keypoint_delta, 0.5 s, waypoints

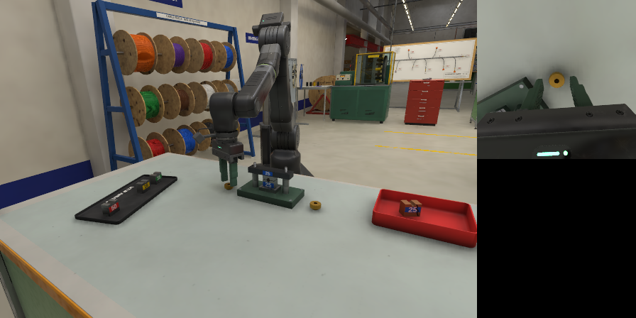R -44 306 755, -1 100 -2, -55 1 84, 44. Base. Camera 1257, -1 30 95, 100 5 0

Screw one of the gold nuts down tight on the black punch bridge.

R498516498482501538522500469 B500500500
